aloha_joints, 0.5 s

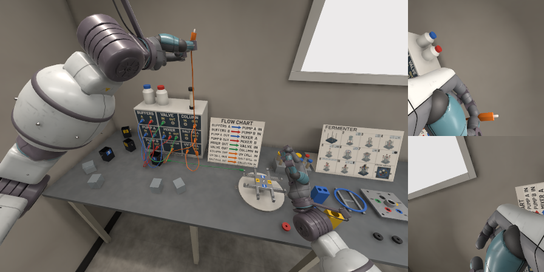R joints -5 33 3 122 32 26 132, 526 -315 1194, 27 55 79, 92 -38 -6, 6, tips 24 39 133, 26 78 135, 8 54 93. L joints 79 34 -38 126 -143 72 -36, 679 -12 1493, 42 -91 0, -87 -40 29, 0, tips 24 -48 133, 28 -64 136, 9 -54 88. Torso joints 541. Base. Camera 151 -5 1536, 81 -6 -58, -7 -100 0
[1.373, 0.599, -0.668, 2.198, -2.501, 1.251, -0.634, 0.00, 0.024, -0.048, 0.133, 0.028, -0.064, 0.136, 0.009, -0.054, 0.088, -0.094, 0.571, 0.054, 2.136, 0.550, 0.452, 2.296, 0.05, 0.024, 0.039, 0.133, 0.026, 0.078, 0.135, 0.008, 0.054, 0.093, 0.541, 0.000, 0.000, 0.000]

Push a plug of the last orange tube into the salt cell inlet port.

[1.373, 0.598, -0.668, 2.198, -2.501, 1.251, -0.634, 0.00, 0.025, -0.052, 0.131, 0.029, -0.059, 0.133, 0.009, -0.054, 0.087, -0.094, 0.571, 0.054, 2.136, 0.550, 0.453, 2.296, 0.05, 0.024, 0.039, 0.133, 0.027, 0.078, 0.135, 0.008, 0.054, 0.093, 0.541, 0.000, 0.000, 0.000]
